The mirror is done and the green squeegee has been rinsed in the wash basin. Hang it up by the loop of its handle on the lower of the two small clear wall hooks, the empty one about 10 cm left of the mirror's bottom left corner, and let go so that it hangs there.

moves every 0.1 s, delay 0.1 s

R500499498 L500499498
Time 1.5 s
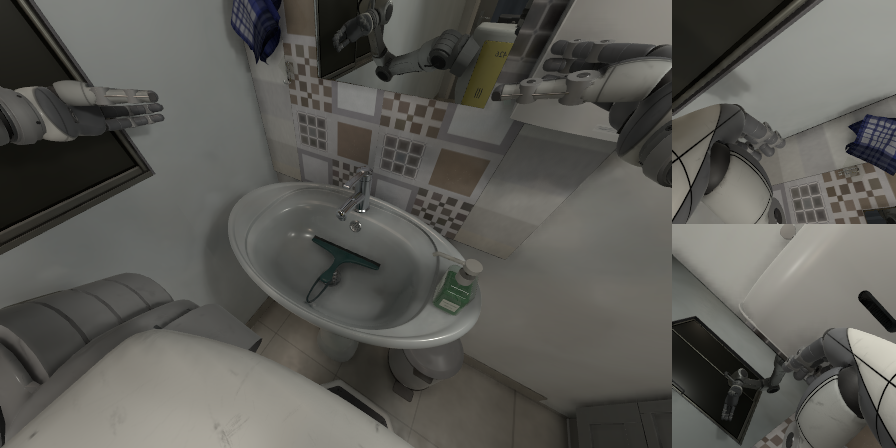C548 R556518328440509579579491561104t509490633i525612635m507613635r489613631e635565258 L417535356581510558557462427104t509510633i525388635m506387635r489387631e358584259

Li499500500m500502500
Li497500500m499521498r500511501
Li494500500m499547484r499545493
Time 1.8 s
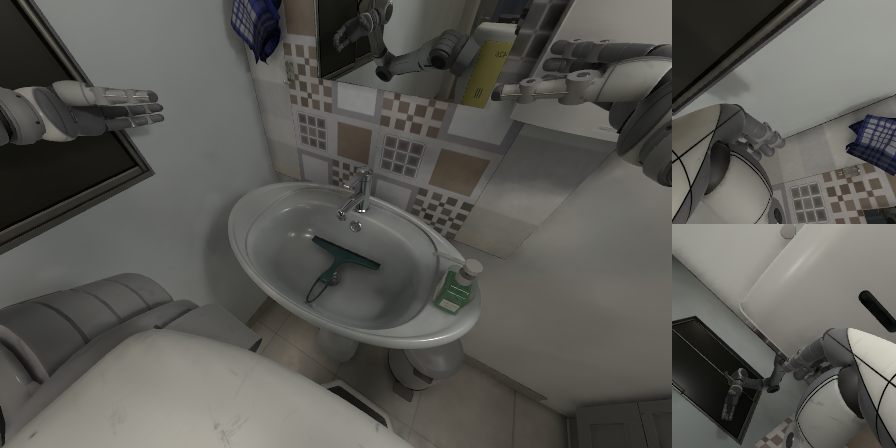C548 R556518328440509579579491561104t509490633i525612635m507613635r489613631e635565258 L417536356581510558557461427104t509510633i524387635m506389635r489387631e358584259

Li493500500m500558458r499563468
Lm501541454r500553443
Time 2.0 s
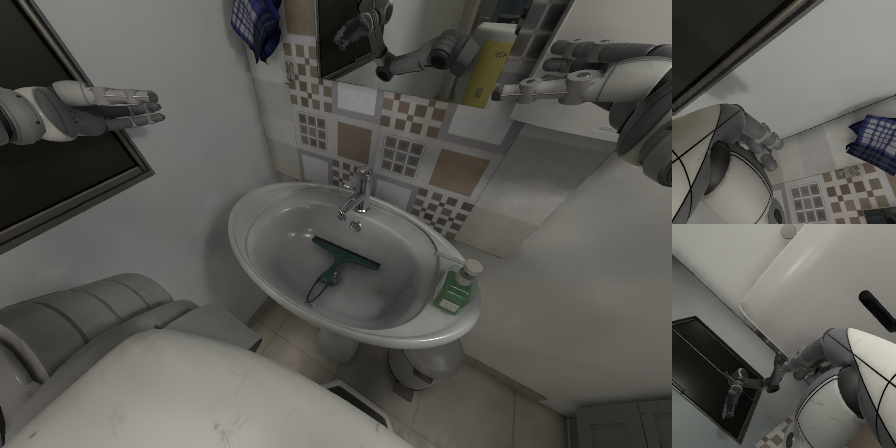C548 R556518328440509579579491561104t509490633i525612635m507613635r489613631e635565258 L417536356581510558557461427088t509510633i520388635m505424626r488419629e358584259

Lm501517467r500524450
hold
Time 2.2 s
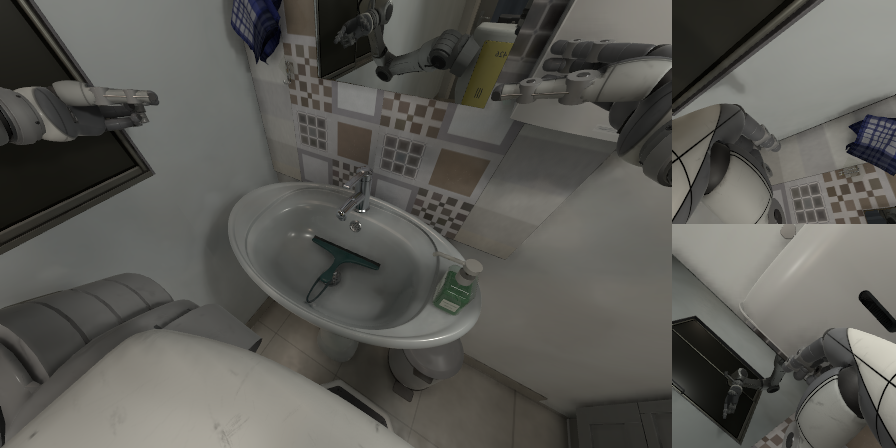C548 R556518328440509579579491561104t509490633i525612635m507613635r489613631e635565258 L417536356581510558557461427074t509510633i517389635m506451591r488456587e358584259

Lm500501493r501500492
Lt500498501i499501500r501500498
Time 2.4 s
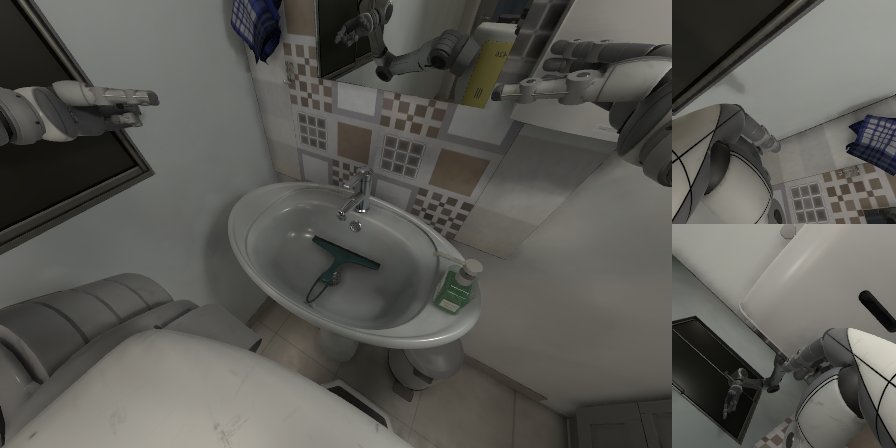C548 R556518328440509579579491561104t509490633i525612635m507613635r489613631e635565258 L417536356581510558557461427073t509510633i517389635m506453584r488457573e358584259

L503503499497500498500t501494501i499504501
L508510499493499494500t501491501i499507501
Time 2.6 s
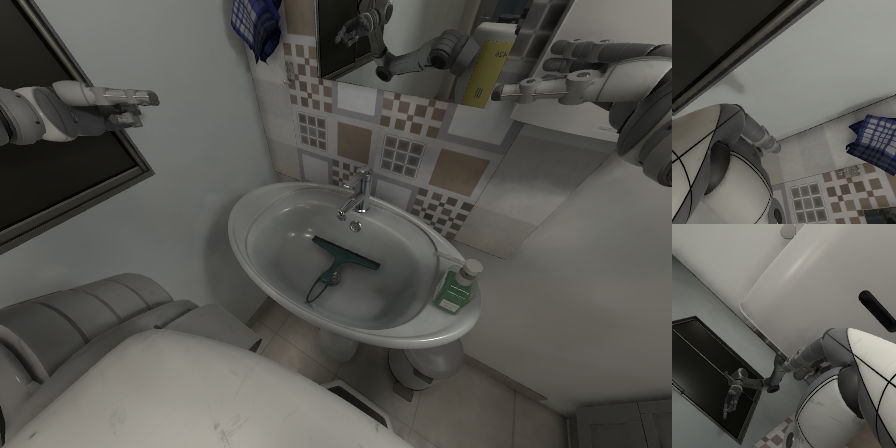C548 R556518328440509579579491561104t509490633i525612635m507613635r489613631e635565258 L417536356581510558557461427071t509509633i516392635m506453581r489457572e358584259

L511516498490498491500t502490500i500507499
L513519498487498490500t501493500i500505499
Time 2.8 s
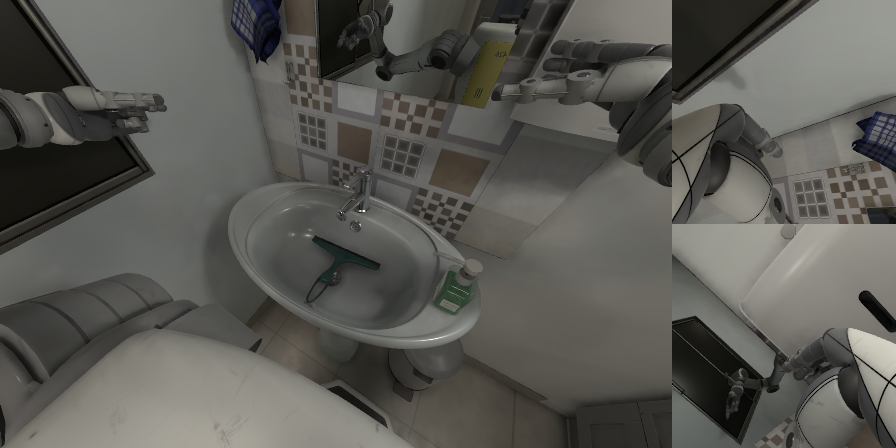C548 R556518328440509579579491561104t509490633i525612635m507613635r489613631e635565258 L419539356581509558555454430062t510504634i516398637m506453581r489457572e358584259

L513521498486499489500i500503498
L514522498485498489500t500498499i500504499
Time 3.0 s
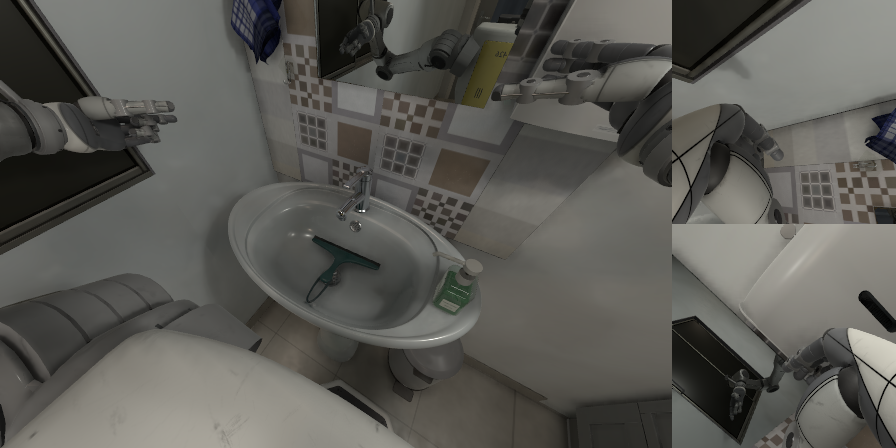C548 R556518328440509579579491561104t509490633i525612635m507613635r489613631e635565258 L421543356581508558552443436054t511498635i516401636m506453581r489457572e358583259

L514522498485498489500t501494499i500508496
L515522497485498489500t502491496i500510493
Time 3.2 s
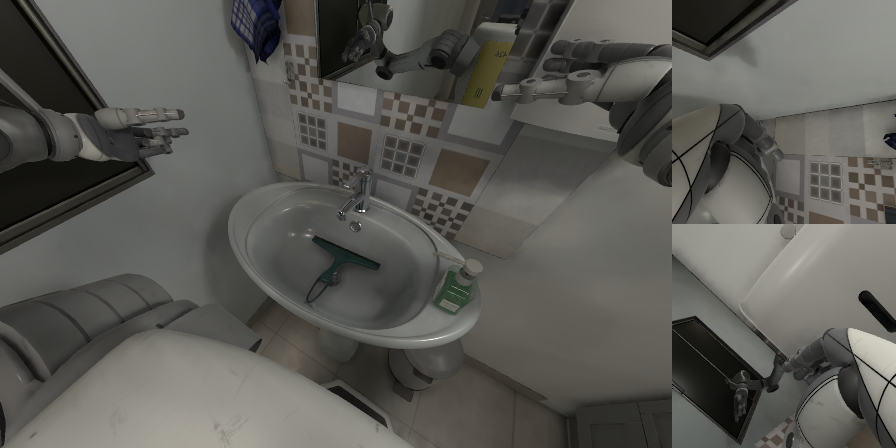C548 R556518328440509579579491561104t509490633i525612635m507613635r489613631e635565258 L424548356581507559547432444052t511497634i516404635m506453581r489457572e357583259

L515522497485498489500t502490493
L516522496485498489500t502492493i500504495
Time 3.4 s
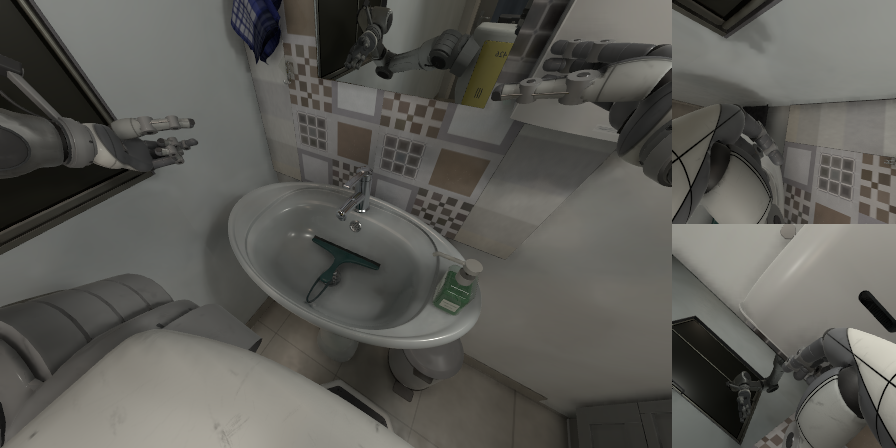C548 R556518328440509579579491561104t509490633i525612635m507613635r489613631e635565258 L427553356580507559542423452041t512490632i516412630m506453581r489457572e357582260

L516522496485498490500t501496495i500503496
L515522496485497490500t501497497i500501500
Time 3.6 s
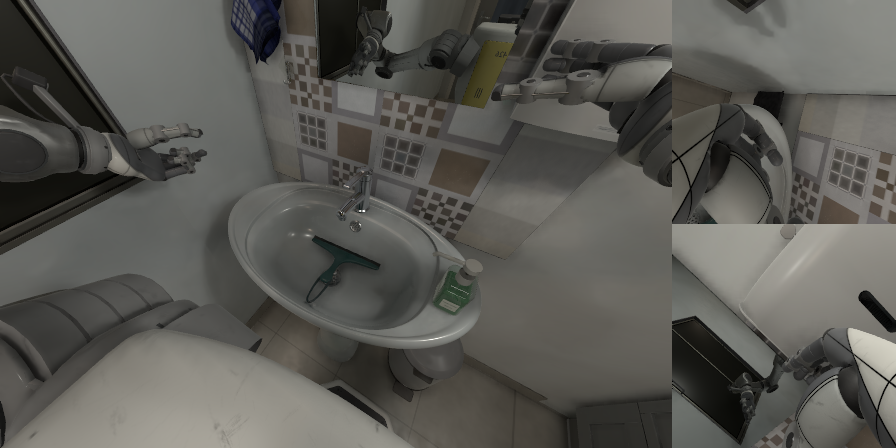C548 R556518328440509579579491561104t509490633i525612635m507613635r489613631e635565258 L430558356580506560536415462035t513485627i516414627m506453581r489457572e357582260

L515521496485497490500t500494500i501507499m500500498r500500498
L516520496485497489500t500501500i500501498m500500499r500500499
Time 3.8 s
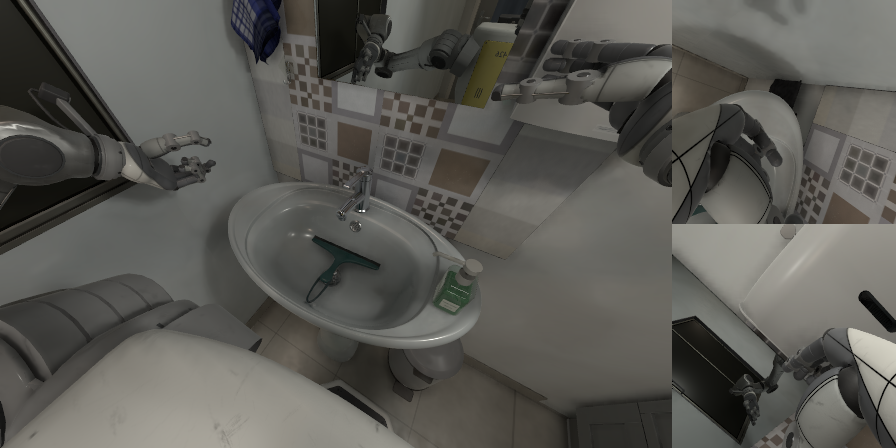C548 R556518328440509579579491561104t509490633i525612635m507613635r489613631e635565258 L433562355579507561530409472033t514483625i516415627m506453581r489457572e357581261

L516520496485498489500t500499500i500500499e499495507
L516521495485498490500t500493499i501505499m500500499r500500499e499495506
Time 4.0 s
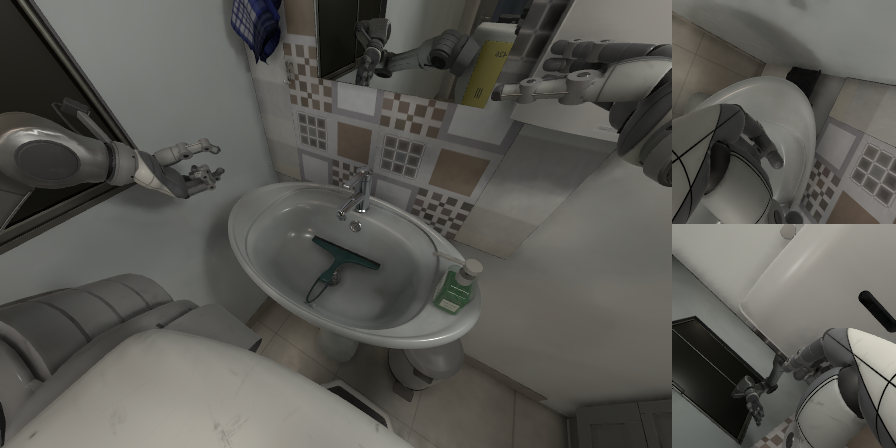C548 R556518328440509579579491561104t509490633i525612635m507613635r489613631e635565258 L437567355578507562522404483030t514482626i517418625m506453579r489457570e357581263

L516520495484497490500t500500498i500499500m500500501r500500501e499498508
L516519494484497490500t500499500i500502499m500499500
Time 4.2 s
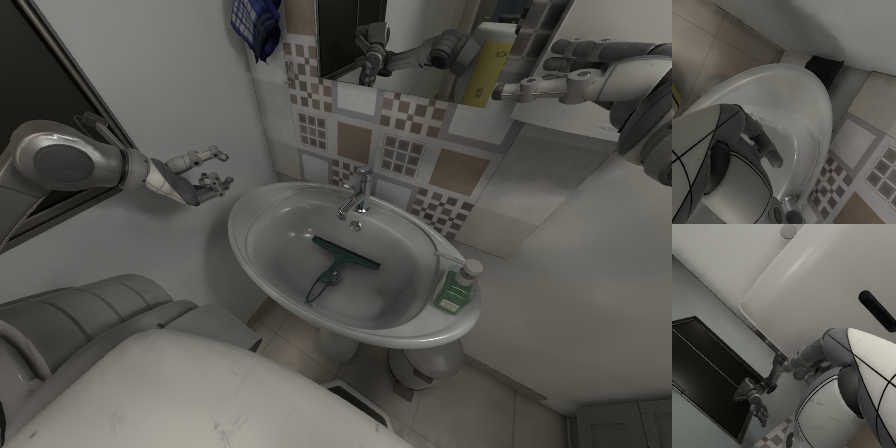C548 R556518328440509579579491561104t509490633i525612635m507613635r489613631e635565258 L440572354577508563515401494026t515479625i517420625m506453579r489457570e357580263

L516520494484497490500t499504499i499496500m500500501
L517519494485497490500
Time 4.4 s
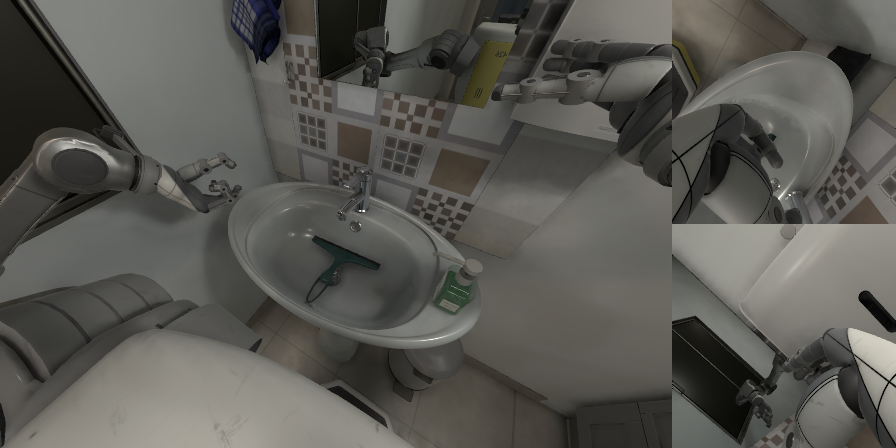C548 R556518328440509579579491561104t509490633i525612635m507613635r489613631e635565258 L443576353576509564507400506028t514481625i517419625m506453580r489457571e357581265

L517518494485497490500i500497500
L517518494485496491500
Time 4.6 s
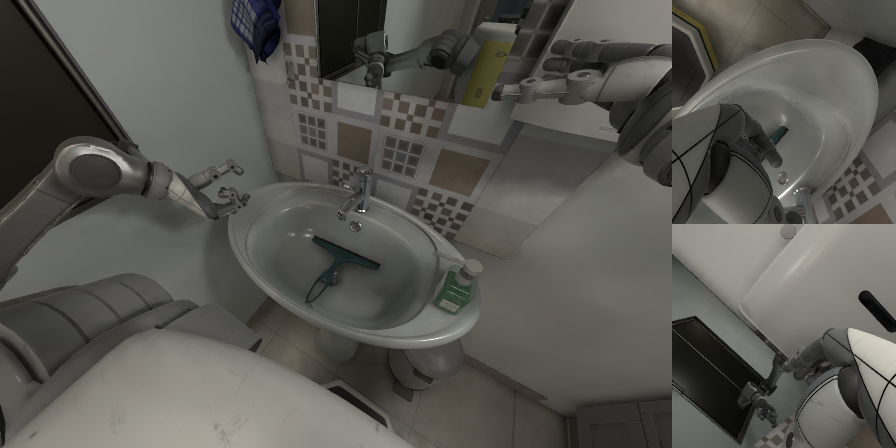C548 R556518328440509579579491561104t509490633i525612635m507613635r489613631e635565258 L447580352575510565499401517031t514482624i516417625m506453580r489457571e357581267

L517518494484496491500
L518518494484497491500
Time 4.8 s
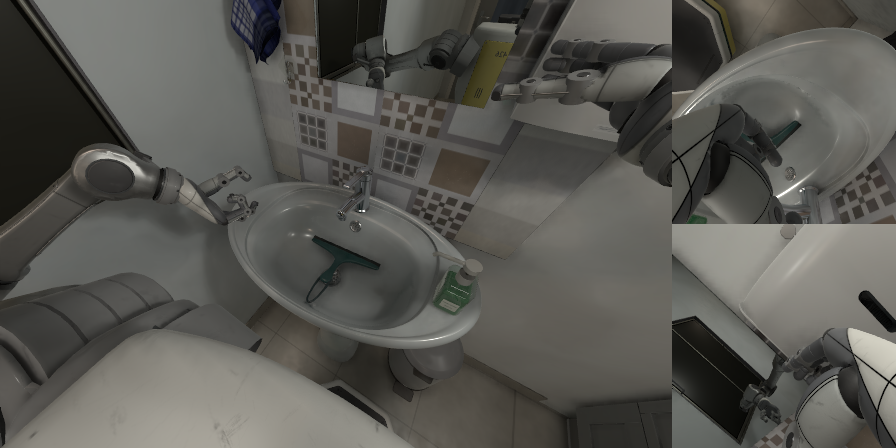C548 R556518328440509579579491561104t509490633i525612635m507613635r489613631e635565258 L450585352574513566492404528031t514482624i516416625m506453580r489457571e357582268

L517517494484497491500
L517517494484496491500
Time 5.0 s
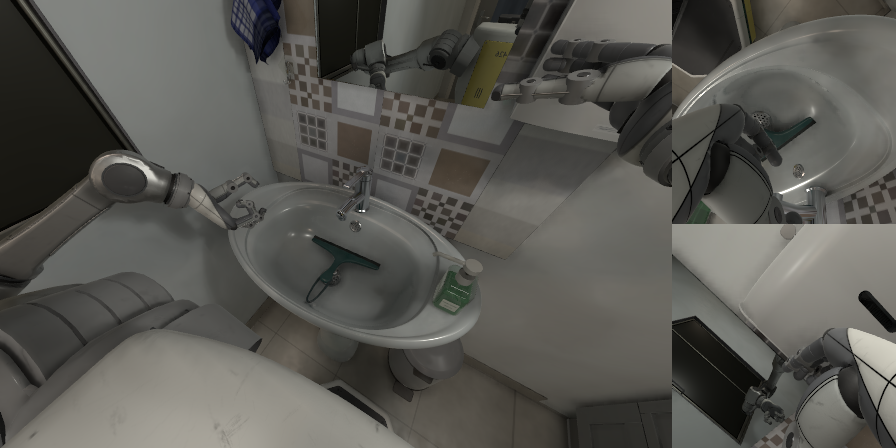C548 R556518328440509579579491561104t509490633i525612635m507613635r489613631e635565258 L454589351574515566485409538032t514482624i517416625m506453580r489457571e358583271

L518516493484495491500
L518516493484496492500
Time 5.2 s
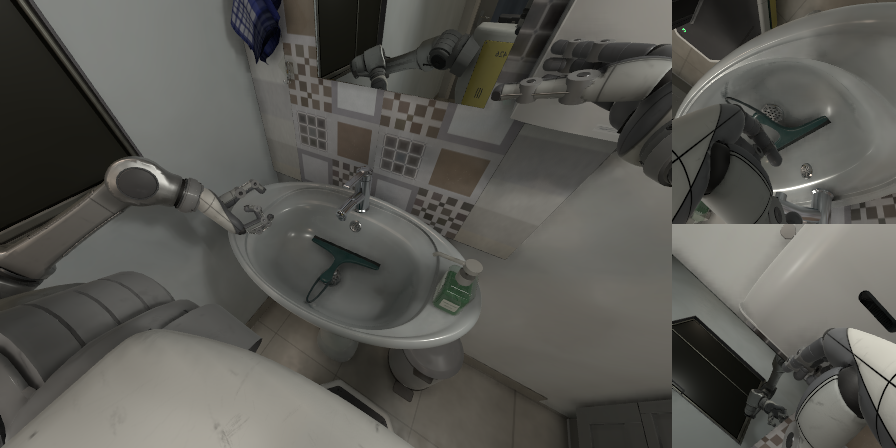C548 R556518328440509579579491561104t509490633i525612635m507613635r489613631e635565258 L457591350573517566479414546032t514482624i517416625m506453580r489457571e359584273

L518516493484496492500
L518516494484495492500
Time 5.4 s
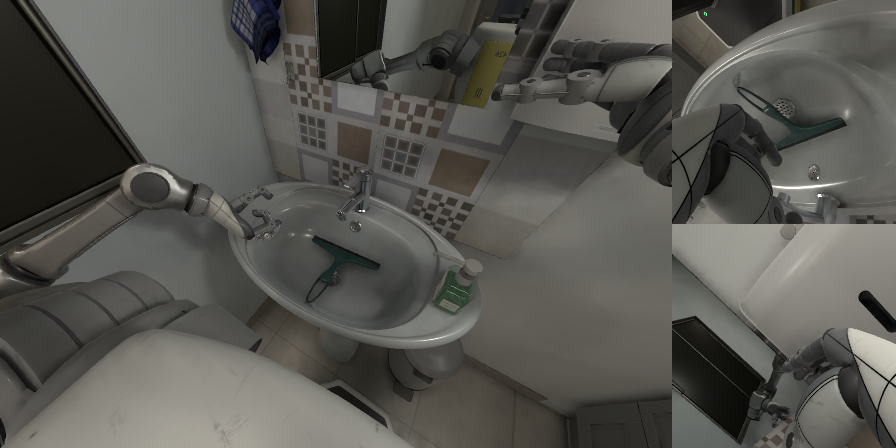C548 R556518328440509579579491561104t509490633i525612635m507613635r489613631e635565258 L462596349571522567470423557032t514482624i517416625m506453580r489457571e359586275

L519515494484495492500
L519514494484495493500
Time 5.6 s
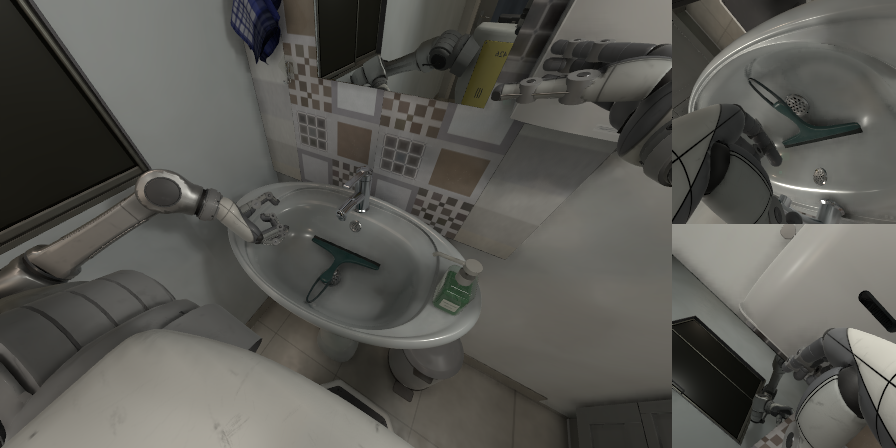C548 R556518328440509579579491561104t509490633i525612635m507613635r489613631e635565258 L465600348570525567464432564032t514482624i517416625m506453580r489457571e360587277

L519514494483495494500
L520514494483495495500
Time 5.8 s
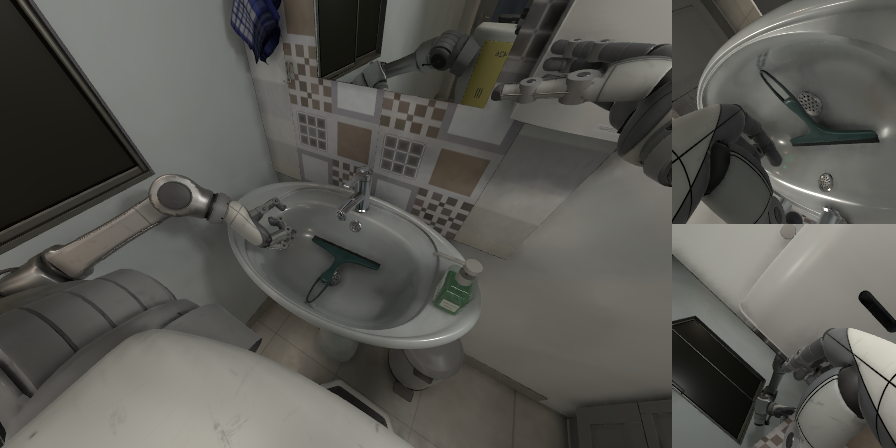C548 R556518328440509579579491561104t509490633i525612635m507613635r489613631e635565258 L469603347569530566458442570032t514482624i517416625m506453580r489457571e362589279

L520514494483494495500
L520513494483494496500
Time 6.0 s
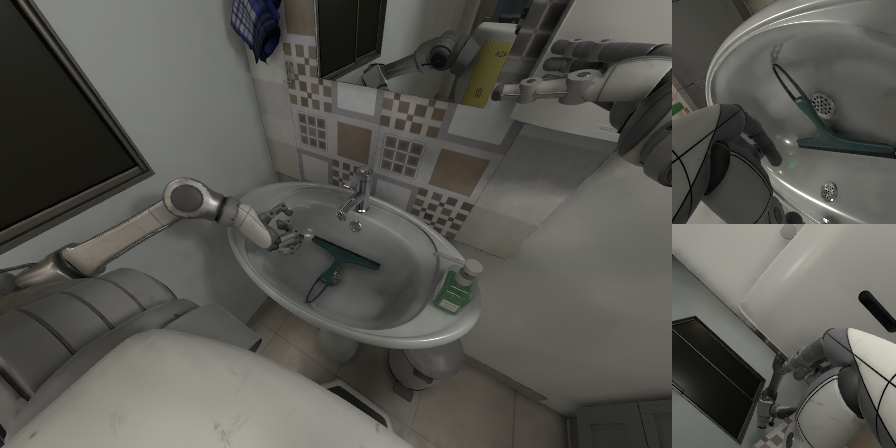C548 R556518328440509579579491561104t509490633i525612635m507613635r489613631e635565258 L474607346567535565453453575032t514482624i517416625m506453580r489457571e363591283

L519513494483494497500
L519512495483493498500
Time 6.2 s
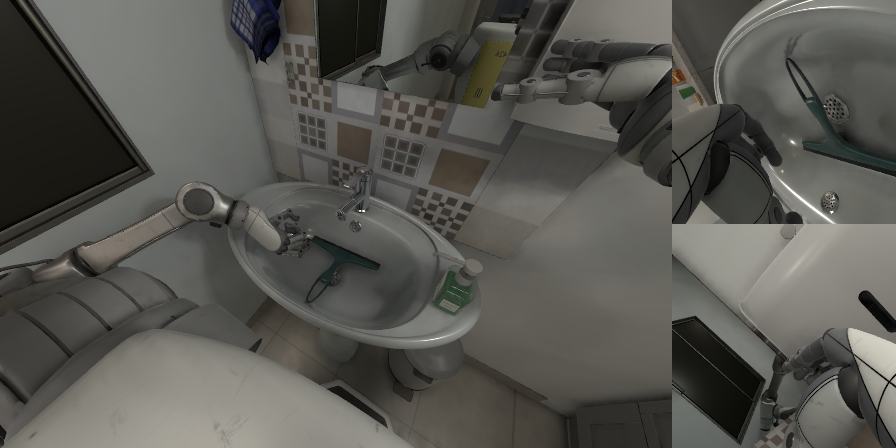C548 R556518328440509579579491561104t509490633i525612635m507613635r489613631e635565258 L478610345565542563448464577032t514482624i517416625m506453580r489457571e365592286

L520512495483492499500
L520512495484492500500
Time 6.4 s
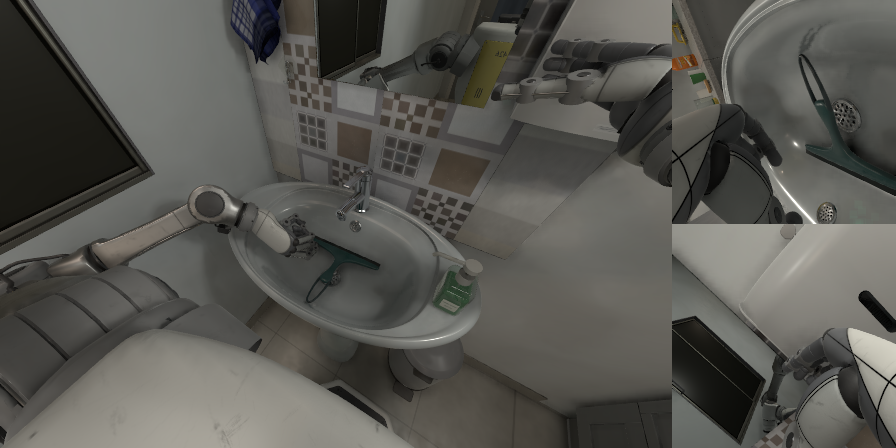C548 R556518328440509579579491561104t509490633i525612635m507613635r489613631e635565258 L482613344562549561443475578032t514482624i517416625m506453580r489457571e366593290

L518513495484492501500
L518512495484491501500
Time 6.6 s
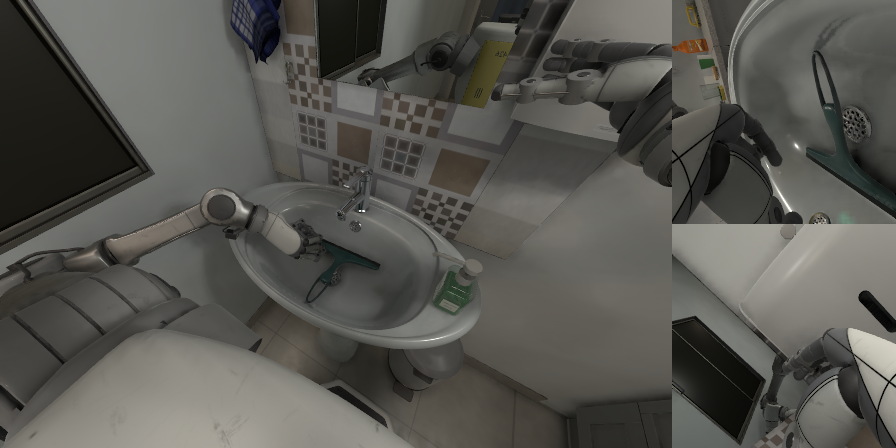C548 R556518328440509579579491561104t509490633i525612635m507613635r489613631e635565258 L486616343559556559438484577032t514482624i517416625m506453580r489457571e368594295

L517512495484490502500
L516513495485489504500
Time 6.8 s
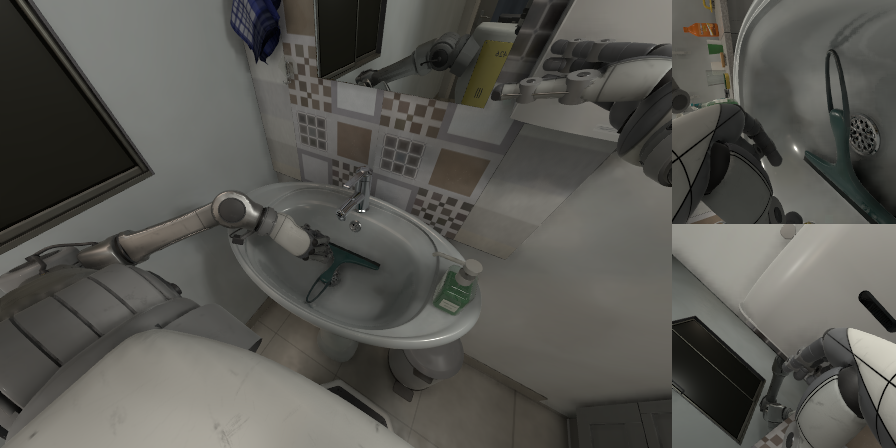C548 R556518328440509579579491561104t509490633i525612635m507613635r489613631e635565258 L488619342555561557434490575032t514482624i517416625m506453580r489457571e370594299

L515513496486489505500
L513513495487489505500
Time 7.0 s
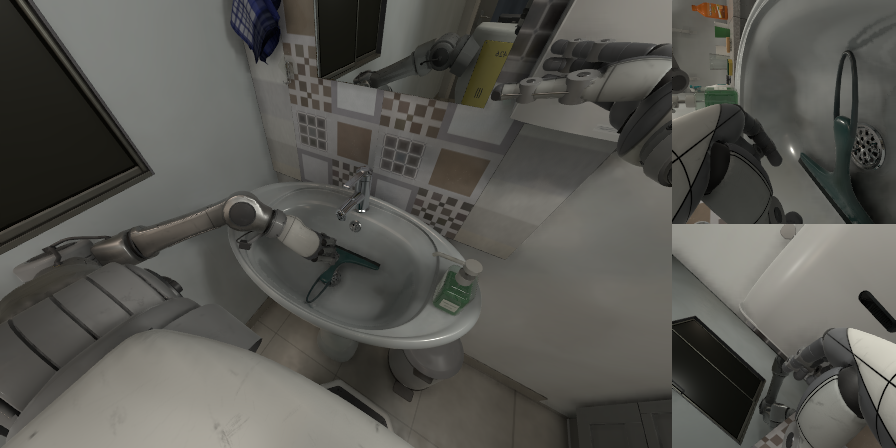C548 R556518328440509579579491561104t509490633i525612635m507613635r489613631e635565258 L492623341547571553427497568032t514482624i517416625m506453580r489457571e373594304

L511513496489488506500
L509512496490488506500
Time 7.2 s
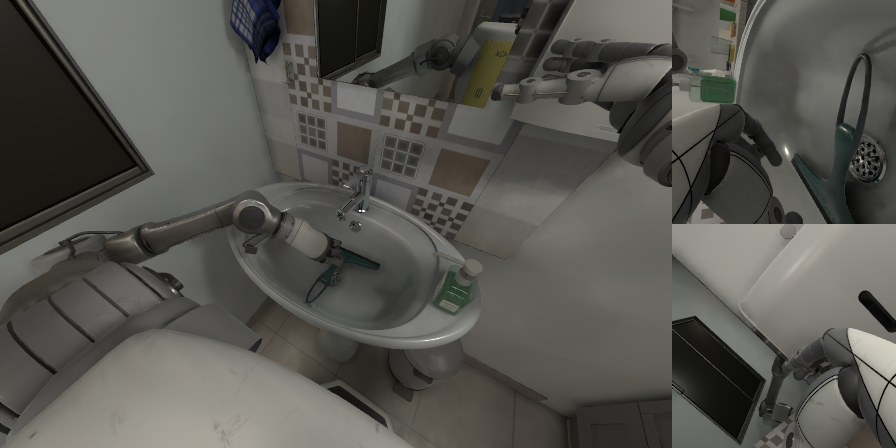C548 R556518328440509579579491561104t509490633i525612635m507613635r489613631e635565258 L494627341540577550422501562032t514482624i517416625m506453580r489457571e375595308

L507510497492490506500
L505508498493491506500
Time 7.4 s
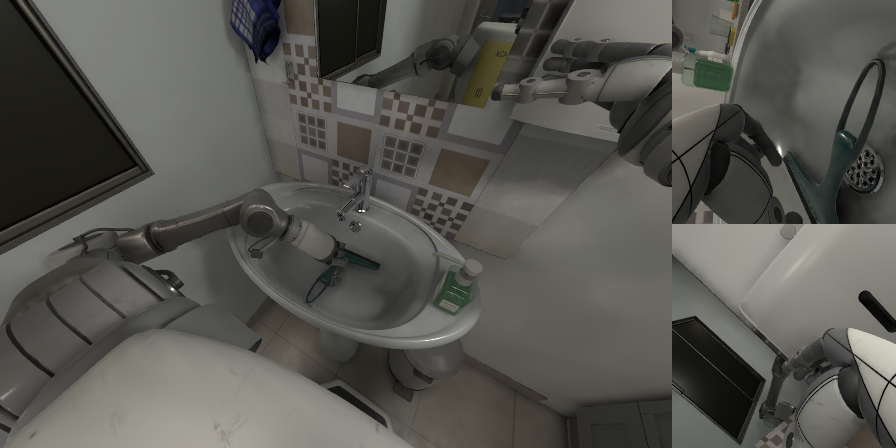C548 R556518328440509579579491561104t509490633i525612635m507613635r489613631e635565258 L495629340534581548418501557032t514482624i517416625m506453580r489457571e378596311

L503505498495494504500
hold
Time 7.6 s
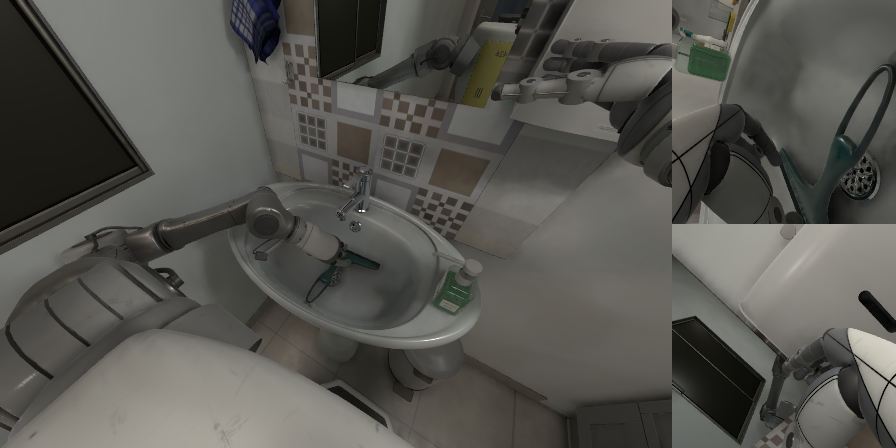C548 R556518328440509579579491561104t509490633i525612635m507613635r489613631e635565258 L496631340526585545413500550032t514482624i517416625m506453580r489457571e381598314

hold
hold
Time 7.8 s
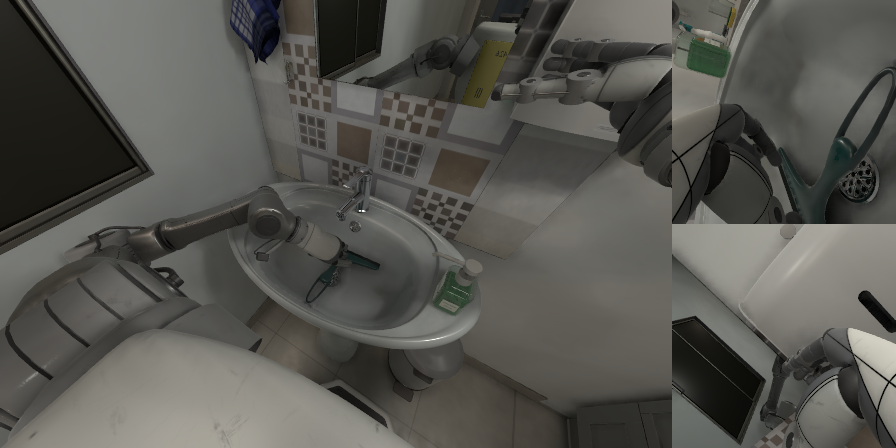C548 R556518328440509579579491561104t509490633i525612635m507613635r489613631e635565258 L496632340525586545413500549032t514482624i517416625m506453580r489457571e382598314

hold
hold
L500499498
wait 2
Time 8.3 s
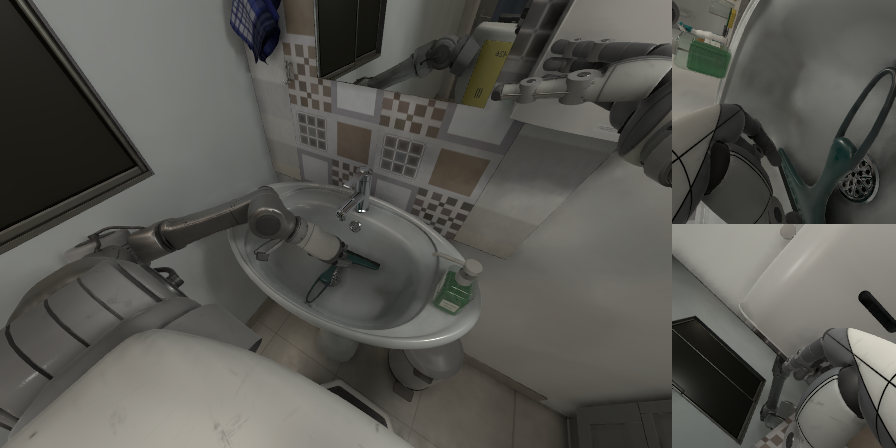C548 R556518328440509579579491561104t509490633i525612635m507613635r489613631e635565258 L496632340525586545413500549032t514482624i517416625m506453580r489457571e382598314

hold
Le499488508
